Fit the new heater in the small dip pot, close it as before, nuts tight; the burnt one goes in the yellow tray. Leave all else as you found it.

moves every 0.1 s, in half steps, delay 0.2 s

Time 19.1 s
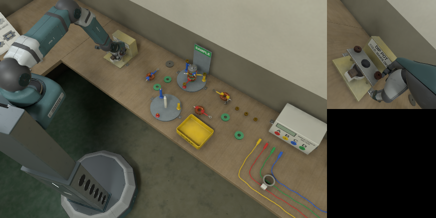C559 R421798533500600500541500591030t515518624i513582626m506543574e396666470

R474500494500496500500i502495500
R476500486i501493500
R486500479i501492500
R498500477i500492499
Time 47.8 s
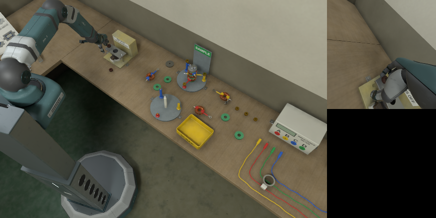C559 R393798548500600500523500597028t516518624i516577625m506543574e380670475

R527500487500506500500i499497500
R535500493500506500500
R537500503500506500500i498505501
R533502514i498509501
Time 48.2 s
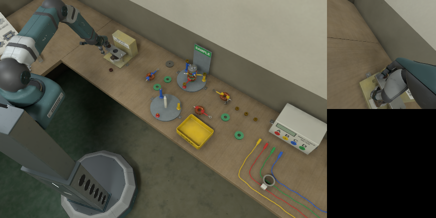C559 R397798545500600501525499597022t516518624i516566624m506543574e382668475

R526502520499504502500i498512502
R516502517i498515502
Ri498516502
R503502504500500500500i499511500
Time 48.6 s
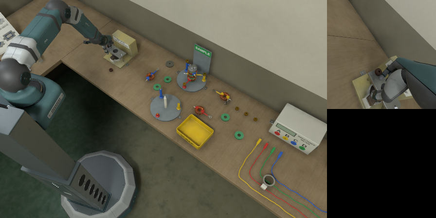C559 R402798547500600500528500596025t516518624i515572625m506543574e385670474

R500500500i500504500
Ri501497500
R497500510500498500500i501494500
R494500517
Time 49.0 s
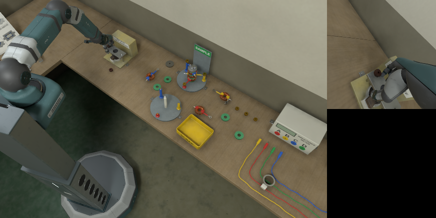C559 R402798548500600500528500596029t516518624i514580626m506543574e385671474

R485500517500496500500
R476498512500496500500i501498500
R469500504500494500500
R466500496500494500500i502495499
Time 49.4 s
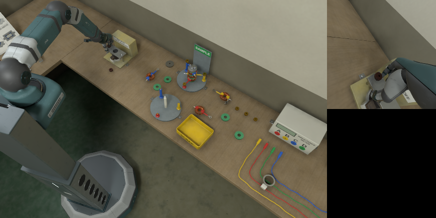C559 R400798551500600500526500597029t516518624i514580626m506543574e383672475

R471500487i502492499
R477500479i502490499
R489500477i501490499
R501500476i500491499
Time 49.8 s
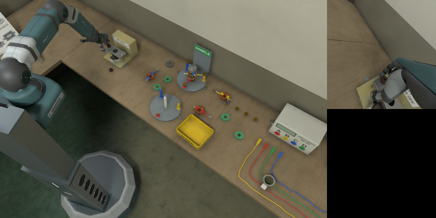C559 R393798549500600500523500597027t516518624i516576625m506543574e380670475

R514498480500502500500i500496500
R525500486500504500500
R531500496500506500500i499502501
R534502504500506500500i498505501
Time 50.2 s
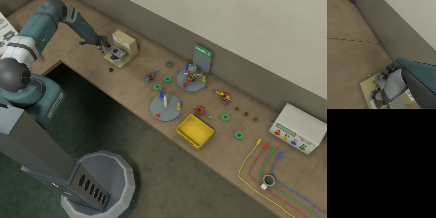C559 R395798545500600500524500597023t516518624i517568624m506543574e382668475

R531502514i498509501
R526502520500504500500i497513501
R512502526i498515502
R496502525500498500500i499513501
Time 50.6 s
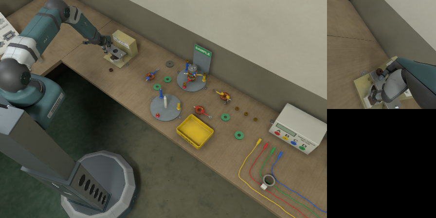C559 R401797547500600501527499596024t516518624i515569624m506543574e385670474

R485500517
R479500512500496500500i500502500
R473500504500496500500i501496500
R470500498500494500500i501494500
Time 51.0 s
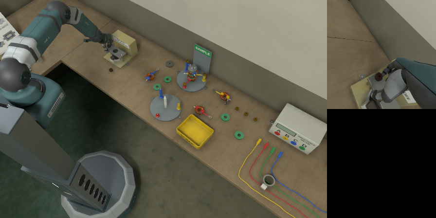C559 R399798551500600500526500597030t516518624i514582626m506543574e383672475

R472500488i501492500
R480500481i501492499
R494500477i500494499
R505498478i500496499
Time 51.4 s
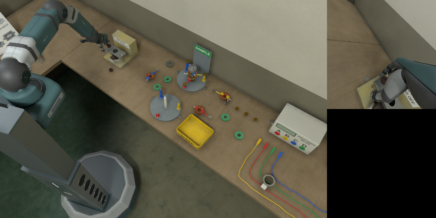C559 R393798549500600500523500597027t516518624i516576625m506543574e380670475

R516500481500504500500i499500500
R524500488
R531500496500506500500i499505501
R536500505499506502500i499508501
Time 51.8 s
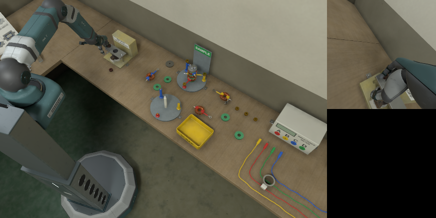C559 R395798545500600501524499597024t516518624i516569624m506543574e382668475

R531502514i498511501
R522504522500502500500i498513502
R510504525i499514502
R498502526i500508501
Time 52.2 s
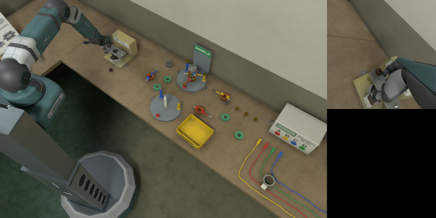C559 R401797547500600501527499596026t516518624i514574625m506543574e385670474

R495498524500498500500i501500500
R495498524i501496499
R494498526500498500500i501495499
R490500524500496500500
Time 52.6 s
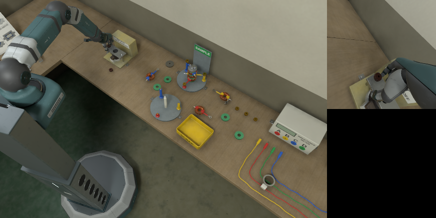C559 R401798552500600500526500596029t516518624i515579626m506543574e383673475

R493500514
hold
R500500500500500500500
Rt500504500i500496500
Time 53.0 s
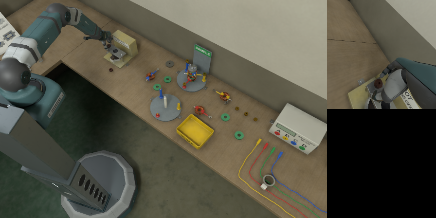C559 R399798555500600500525500597027t516518624i515576625m506543574e382675475

R500500500
Ri500496500
Rt500504500i500496500
Ri500496500
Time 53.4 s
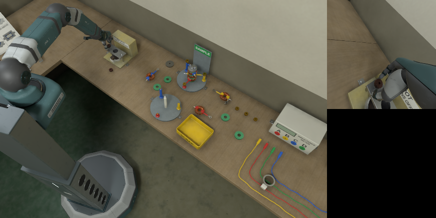C559 R399798555500600500525500597022t516521624i515572625m506543574e382675475

Rt499504500i499496500
Rt499504500i499496500
Rt500504500i500496500
Rt500504500i500495500
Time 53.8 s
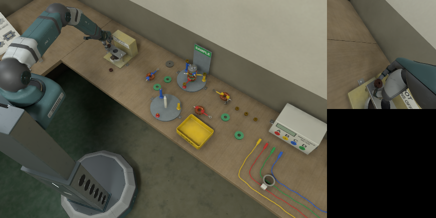C559 R399798555500600500525500597016t515525624i515568625m506543574e382675475

Rt500504500i500495500
Rt500501500i500498500
Rt500506498i501494498m500500499
Rt501511497i502489497m500500497
Rt501513496i502488496
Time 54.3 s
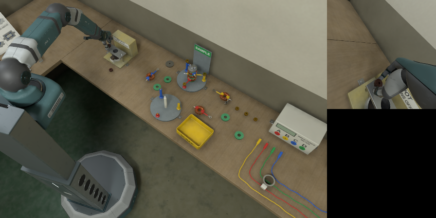C559 R399798555500600500525500597012t515527625i515565626m506543574e382675475

Rt501513496i502488496m500500497
Rt501513497m500500497
Rm500500497
Rm500500497
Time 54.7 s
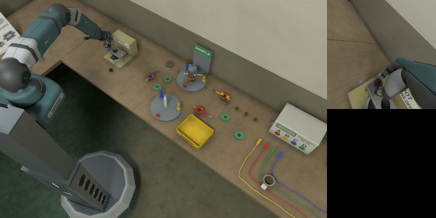C559 R399798555500600500525500597010t515529624i516564625m507544570e382675475

hold
R500496500m500500497
R500484500
R497470496m500500497
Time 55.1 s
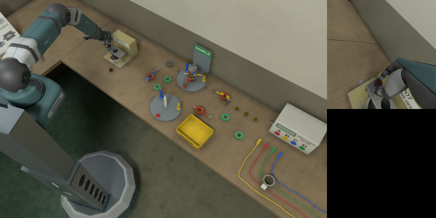C559 R399797555500600500525500597010t515529624i516564625m507544567e382675475

R483468471
R468474444500498500500
R455488421500496500500m500501499
R450502417498494499500
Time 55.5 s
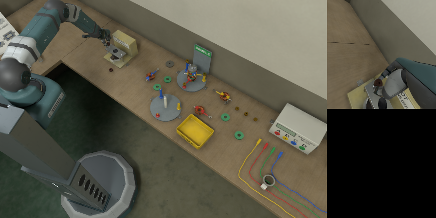C559 R397792552500600501525500597010t515529624i516564625m507544564e382665475

R457524429
R470542449497496501500
R481562470
R491574487
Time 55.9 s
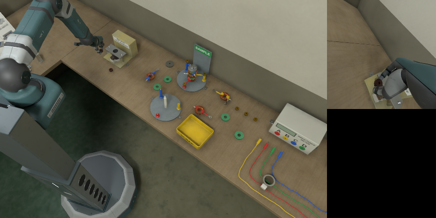C559 R388794536500600500521500598011t515529624i516564625m507545563e379661475

R497580496
R500578500
R500560500
R500538500503500499500
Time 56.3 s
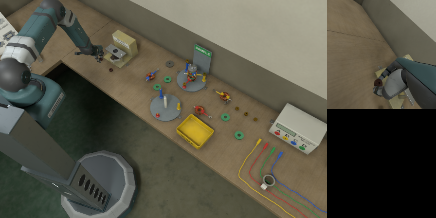C559 R387812534500600499520501598011t515529624i516564625m507545563e378676476

R500518500t502513497
Rt502510498i501491498
Rt500503499i500497499
Rt500499500i500501500
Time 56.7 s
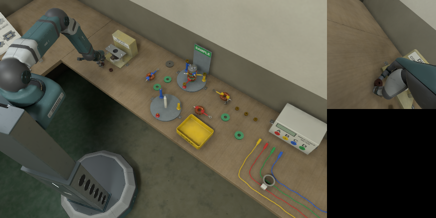C559 R387817534500600500520500598011t515529624i516564625m507545563e378681475

Rt499497500i500503500
Rt500495500i501505500
Rt500489500i500510500m500499505
Rt500492500i500508500m500498507
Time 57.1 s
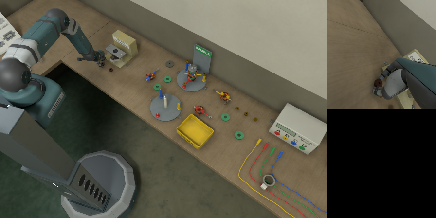C559 R387817534500600500520500598015t515526624i515567625m507545563e378681475

Rm500499507
Rm500500506
hold
hold
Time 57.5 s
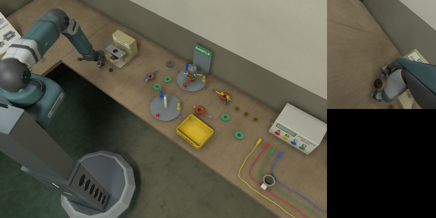C559 R387817534500600500520500598026t515518624i516575625m507543571e378681475

hold
R500484500m499500501
R500464500
R500442500
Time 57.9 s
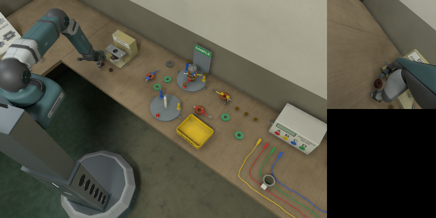C559 R387816534500600500520500598027t515518624i516575625m506543574e378680475

R503428499
R505424503499504502500
R513432506500508504500t500494500i499506500
R521450511501512507500t500490500i499511500
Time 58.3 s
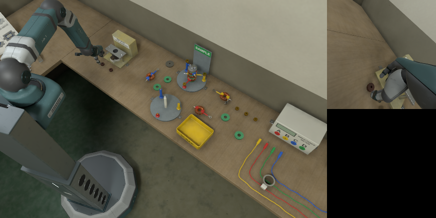C559 R387800534499600501522500598027t515517624i516576625m506543574e379666476

R532466516503518508500i500509500
R545480523505524512500
R553490524506528514500
R556496526508532515500
